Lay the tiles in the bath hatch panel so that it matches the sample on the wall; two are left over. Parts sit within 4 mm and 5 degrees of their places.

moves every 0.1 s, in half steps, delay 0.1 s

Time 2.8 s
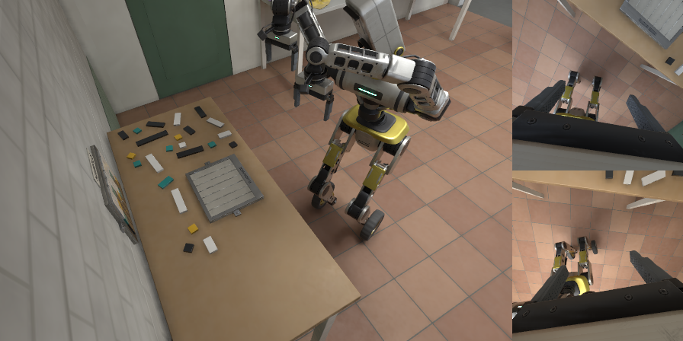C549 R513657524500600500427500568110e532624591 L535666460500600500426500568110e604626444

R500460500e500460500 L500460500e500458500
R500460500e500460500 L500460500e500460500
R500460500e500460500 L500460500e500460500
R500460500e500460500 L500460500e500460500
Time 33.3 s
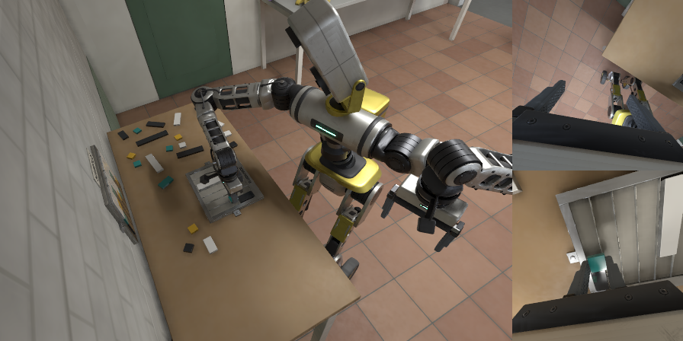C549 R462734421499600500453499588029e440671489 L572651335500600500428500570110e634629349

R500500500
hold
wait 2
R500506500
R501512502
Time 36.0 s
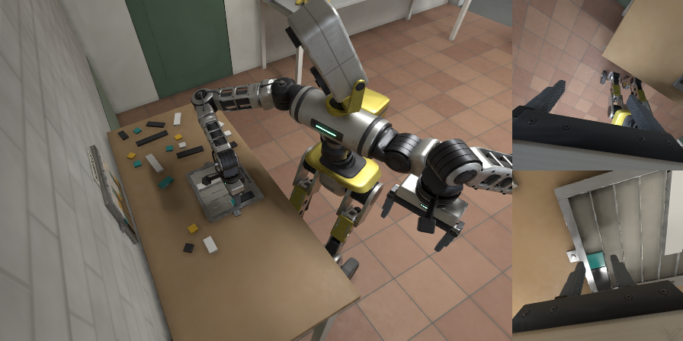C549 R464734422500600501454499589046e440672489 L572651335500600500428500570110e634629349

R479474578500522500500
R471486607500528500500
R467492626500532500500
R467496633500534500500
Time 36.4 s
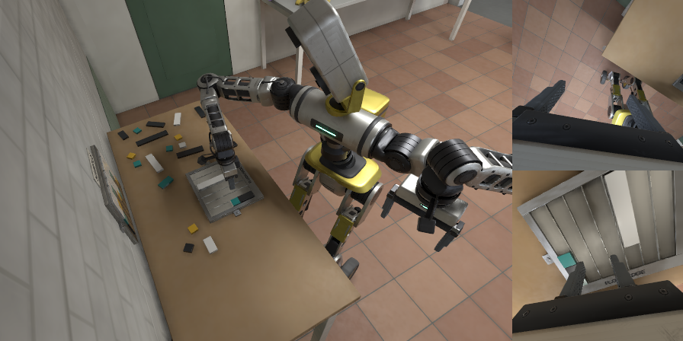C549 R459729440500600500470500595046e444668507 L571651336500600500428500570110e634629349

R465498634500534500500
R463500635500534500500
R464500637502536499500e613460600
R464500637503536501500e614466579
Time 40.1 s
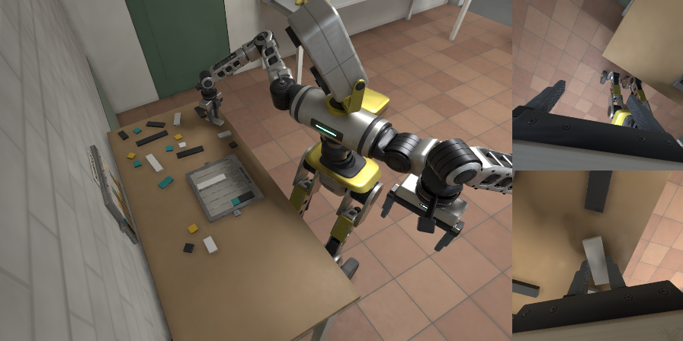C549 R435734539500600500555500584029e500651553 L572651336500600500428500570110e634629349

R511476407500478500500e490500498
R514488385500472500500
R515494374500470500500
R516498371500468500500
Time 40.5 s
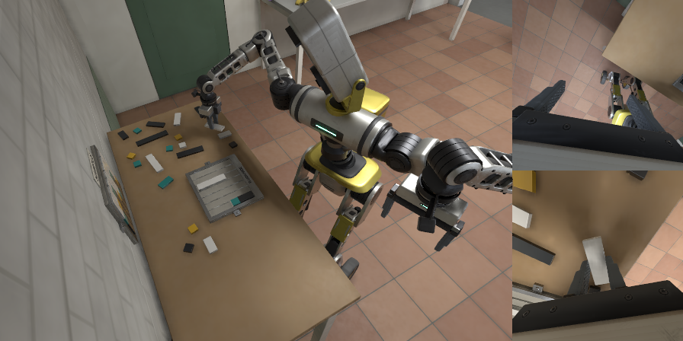C549 R437729521500600500542500591029e497650552 L572651336500600500428500570110e634629349

R516500371499468498500
R516502373499470498500e421524473
R514500372500470500500e411532462
R514498372498468501500e407532449
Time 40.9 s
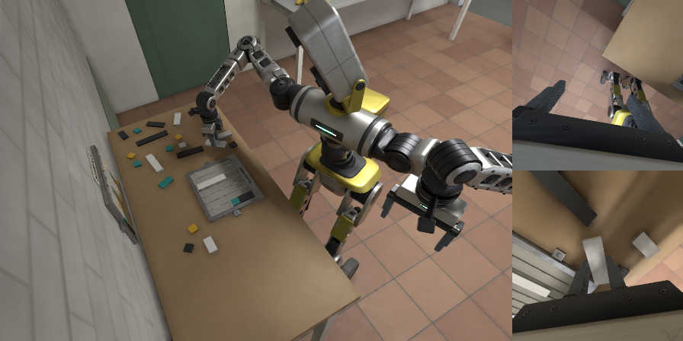C549 R441729490500600501517499599029e482653548 L572651335500600500428500570110e634629349

R516500373497468499500
R516502373499470498500
R514500372500470500500
R516500371500468500500
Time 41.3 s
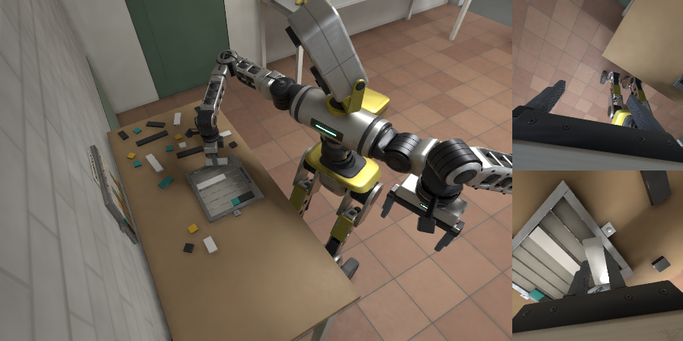C549 R444729463501600501494499600029e461660534 L572651336500600500428500570110e634629349

R516500373498468501500
R516504371498468501500
R515508374498470501500
R516514380499472498500e465522381
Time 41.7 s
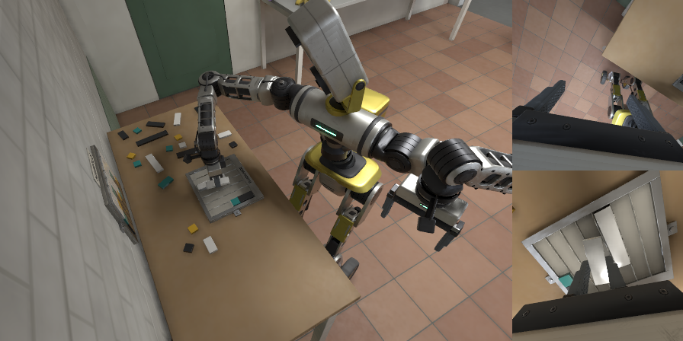C549 R447730435500600501470499595029e445667510 L572651336500600500428500570110e634629349

R514518394499474498500e478516395
R510518423498480501500e490512422
R505516453498488501500
R501510479
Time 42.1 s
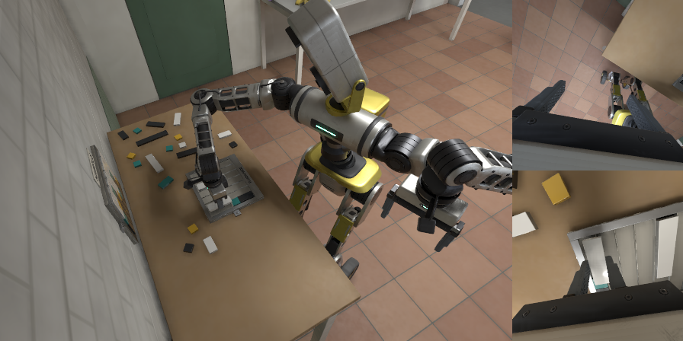C549 R449733416500600501455500590029e439671487 L572651335500600500428500570110e634629349

hold
hold
hold
R501504502
R501510502
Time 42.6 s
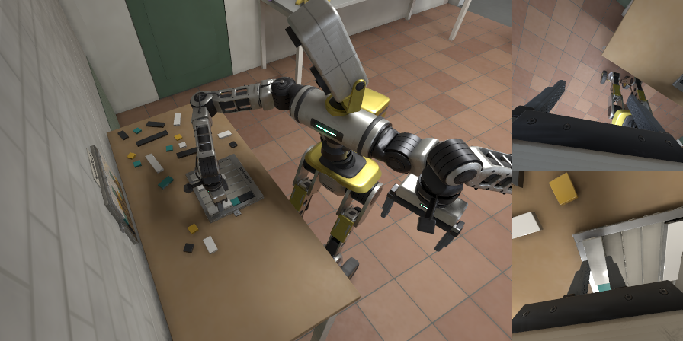C549 R450734414500600500454500589029e439672484 L572651336500600500428500570110e634629349

R506510504
R509508504500498500500
R506510504
R501514502
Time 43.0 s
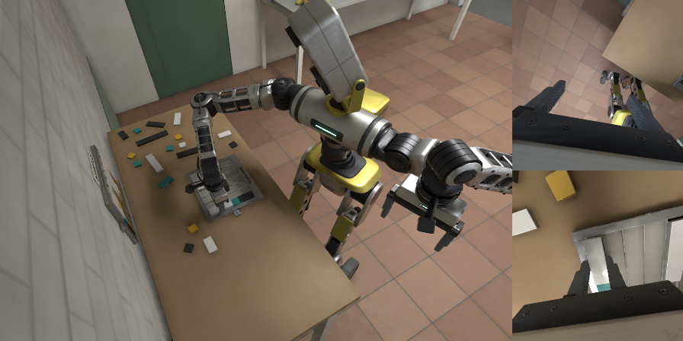C549 R450736414500600500453500589029e440673485 L571651335500600500428500570110e634629349

R500510500
R500504500
hold
hold
R500500500
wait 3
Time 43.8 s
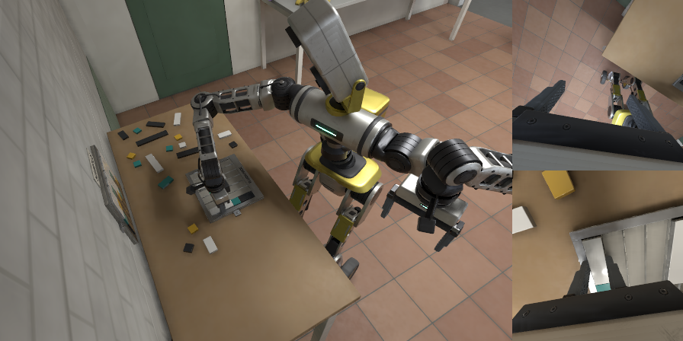C549 R451738414500600500453500588029e440673485 L572651335500600500428500570110e634629349

R500500500500500500510
R500500500500500500509
hold
hold
R500496500
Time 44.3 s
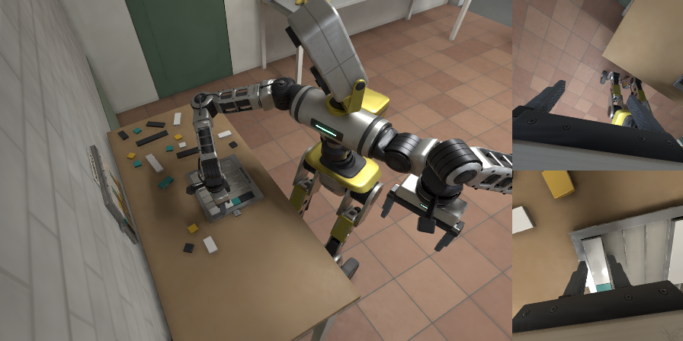C549 R451738414500600500453500588038e440673485 L572651335500600500428500570110e634629349

R500486500
R496474504
R491466518500502500500
R480468539
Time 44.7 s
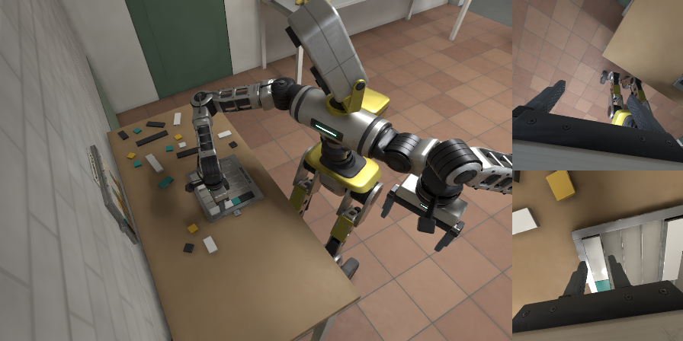C549 R450734415500600500453500588038e439672485 L572651335500600500428500570110e634629349

R465476567500502500500
R450484592500504500500
R443492609500504500500
R440498616500504500500
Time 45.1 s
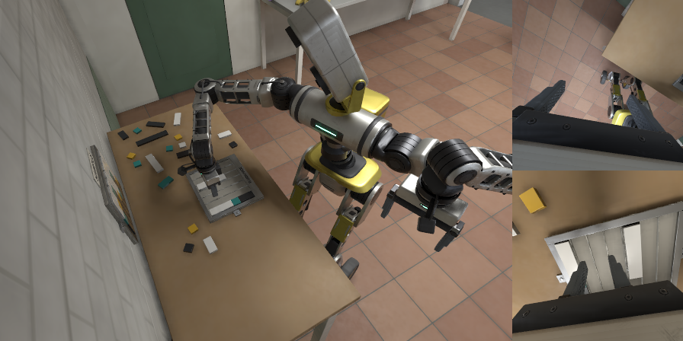C549 R442729431500600500455500589038e442668500 L572651335500600500428500570110e634629349

R440500616502504499500
R438500617502504499500
R438500617501504502500
R439500618501504502500
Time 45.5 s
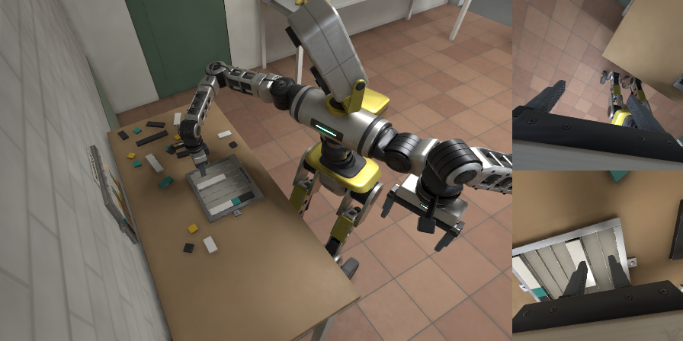C549 R429729456501600500458500591038e451664521 L572651335500600500428500570110e634629349

R438502617500504500500
R441506613500504500500
R444510607501504502500
R454512591e520496521
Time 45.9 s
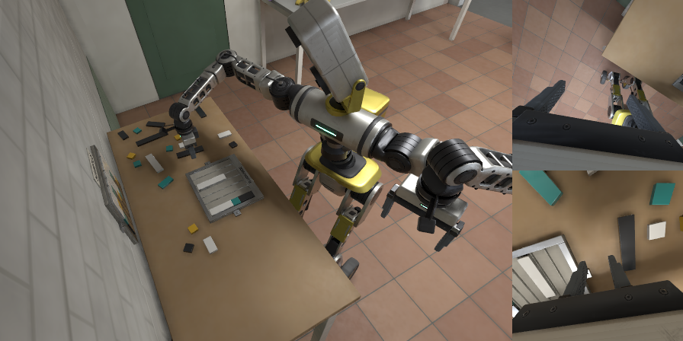C549 R416730481500600500461501592038e461659534 L572651336500600500428500570110e634629349

R466510562502502499500e509502509
R480508535e504502504
hold
R499500503
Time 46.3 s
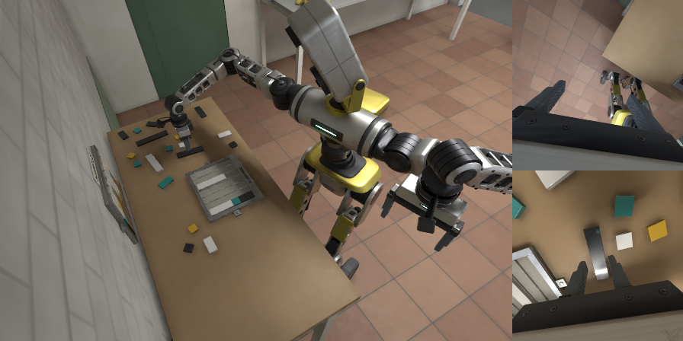C549 R410732493501600500462500592038e464658536 L571651335500600500428500570110e634629349

hold
hold
R502518499500502500508
R505536497499504503500
R504540498501504502500
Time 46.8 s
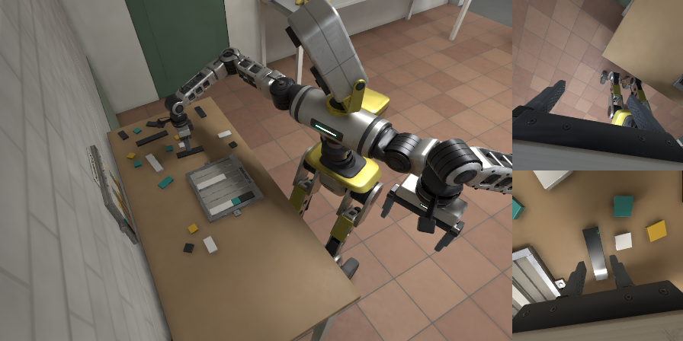C549 R410733493500600500462500593046e464659536 L572651335500600500428500570110e634629349

R502532499500502500500
R500520500
R500510500500500500477
hold
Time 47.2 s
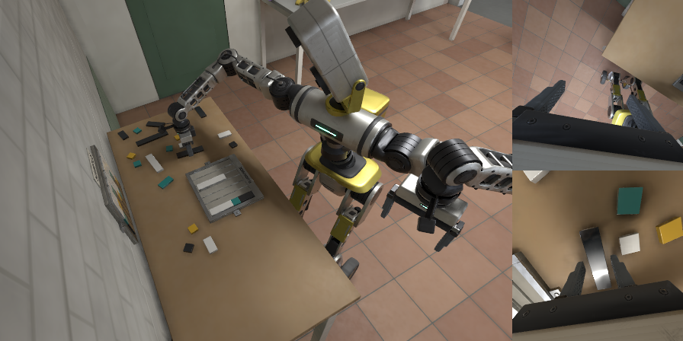C549 R410740493500600500464500593046e463659535 L571651335500600500428500570110e634629349

hold
hold
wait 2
R500488500500500500490
R502474499
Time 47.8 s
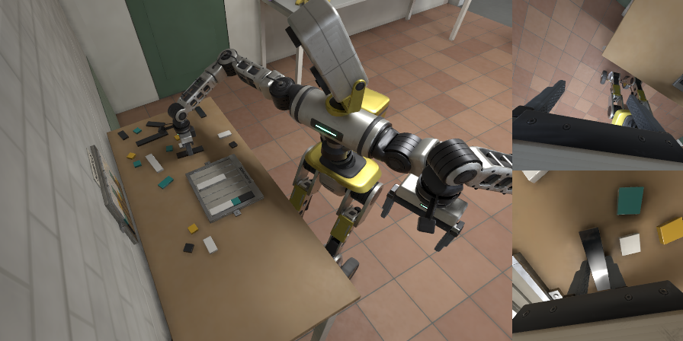C549 R410740493500600500464500593029e462659535 L572651335500600500428500570110e634629349

R511458490
R523452475
R544460449500498500500
R564476427499496498500
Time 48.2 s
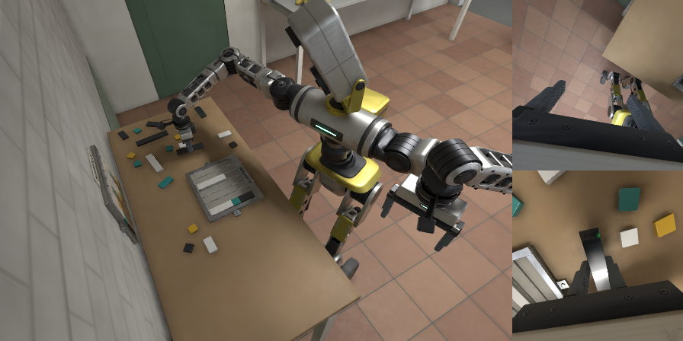C549 R412734491500600500464500593029e464658537 L571651336500600500428500570110e634629349

R577488412499494498500
R584494404500494500500
R587498402500494500500
R587500402499494498500
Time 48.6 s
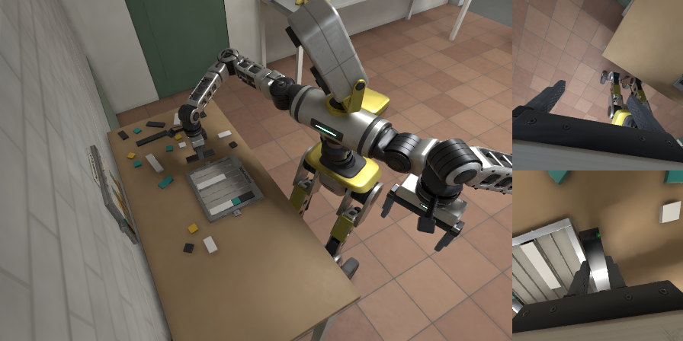C549 R428729472499600500460499592029e462659534 L572651336500600500428500570110e634629349

R585504403499494498500
R585508403499494498500
R582514409499494498500e448526419
R571518419500496500500e453520416
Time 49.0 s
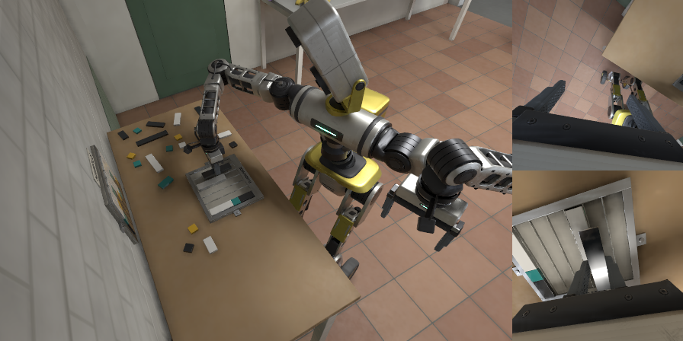C549 R447730451500600500456500590029e452664522 L572651336500600500428500570110e634629349

R551518441
R533516463499498498500
R515508486
R504502496
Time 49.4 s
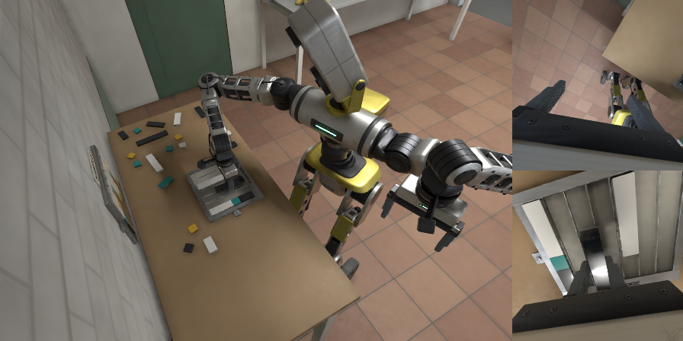C549 R458734438500600500454500589029e444668508 L572651335500600500428500570110e634629349

R500500500
hold
R498502501
R500510500
R498518501500498500500
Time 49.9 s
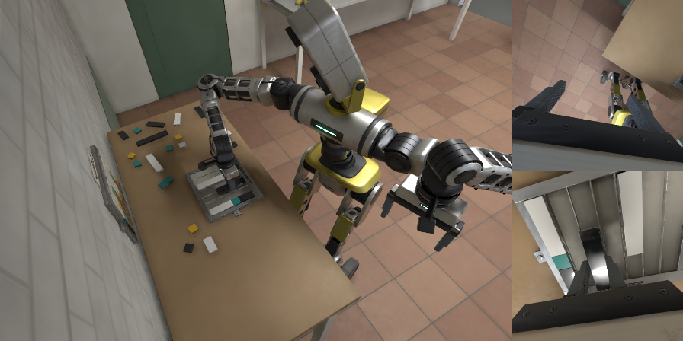C549 R459734437500600500454500589029e444669507 L572651335500600500428500570110e634629349

R498518501
R500514500
R500508500
R500504500
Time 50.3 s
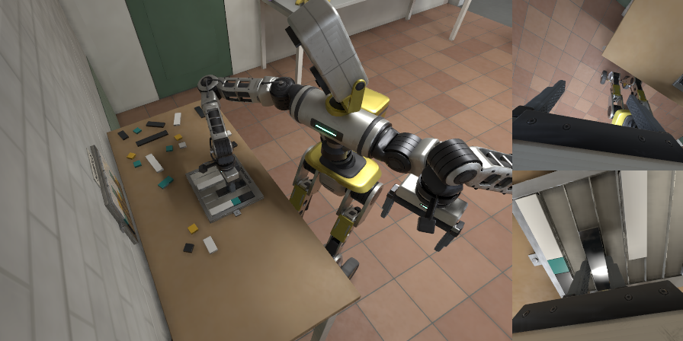C549 R459738438500600500453500588029e444670507 L572651336500600500428500570110e634629349

hold
hold
R500500500
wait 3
R500500500500500500510
R500500500500500500509
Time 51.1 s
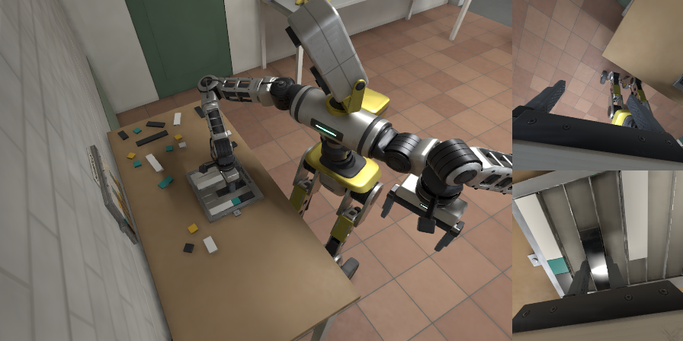C549 R459738438500600500453500588029e444670507 L572651336500600500428500570110e634629349

hold
hold
R500496500
R500486500
R496474504500500500508
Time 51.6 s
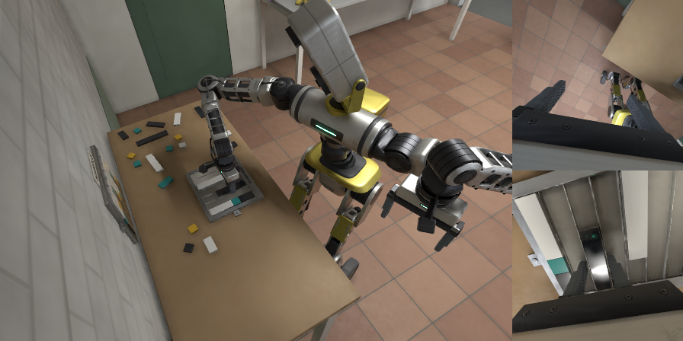C549 R459738438500600500453500588038e444670507 L572651335500600500428500570110e634629349

R485466514500502500500
R464468531500506500500
R435476553500508500500
R412486574500510500500
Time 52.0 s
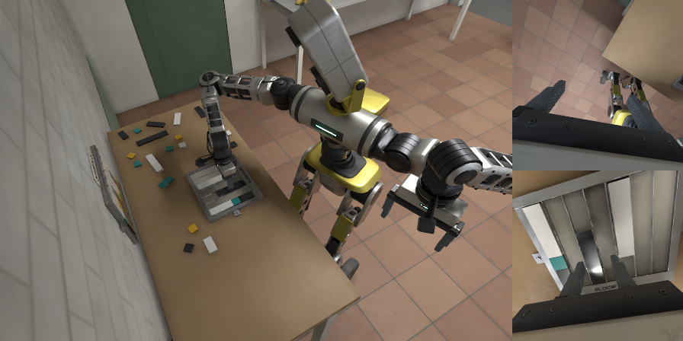C549 R455731441500600500455500589046e446667512 L572651335500600500428500570110e634629349

R399492585500512500500
R393496590501514502500
R389498592501514502500
R389500592500514500500
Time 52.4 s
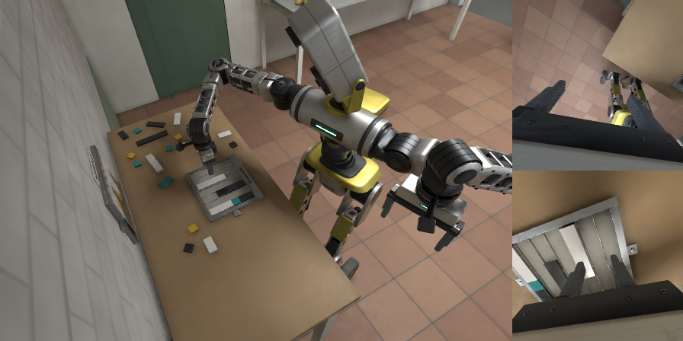C549 R434729458500600500463500593046e455662527 L572651336500600500428500570110e634629349

R390500593500512500500
R389500592501512502500
R389502592501514502500
R392506588501514502500
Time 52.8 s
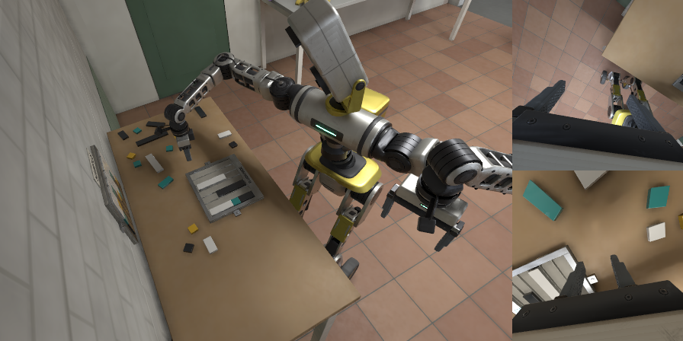C549 R414729476501600500471501596046e458660531 L572651336500600500428500570110e634629349

R398510583501512502500
R416512569501510502500
R441512548503506501500
R466510526503504501500
